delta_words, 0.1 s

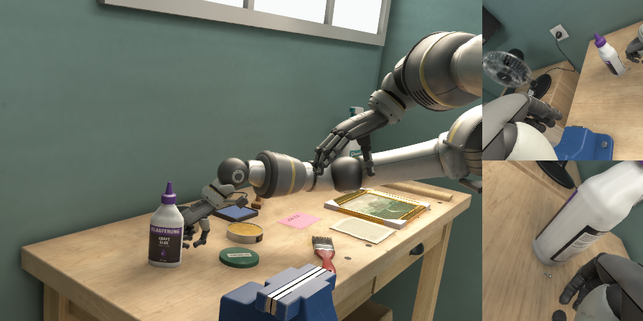R -74 468 1068, 0 100 0, -90 0 -43, 2, tips 14 29 91, 15 50 92, 5 36 62, -9 34 56, -18 33 50. L 203 196 846, 0 100 0, 99 0 12, 81, tips 13 10 103, 18 -89 104, 3 -90 105, -11 -90 102, -24 -88 86. Camera 480, 2 23 97, 100 -9 0

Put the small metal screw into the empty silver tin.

R left 4 down 4 near 12 ccw 1 close 1t500500500i500500500m500501500l500500500 L right 0
